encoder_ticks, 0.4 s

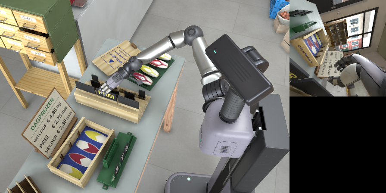R joints 138 63 20 102 12 -13 -121, 567 -235 1033, 55 5 -84, 45 82 34, 30, tips 13 18 105, 18 61 106, 3 60 105, -11 61 102. Torso joints 823. Base. Camera 294 584 2123, 6 -60 -80, -99 -11 0
3621,2762,2278,3205,2185,1898,668,30,13,18,105,18,61,106,3,60,105,-11,61,102,823,0,0,2048

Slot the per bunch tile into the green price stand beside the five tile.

3520,2775,2277,2974,2176,1510,549,30,13,18,105,18,62,105,3,60,105,-11,61,102,823,0,0,2048
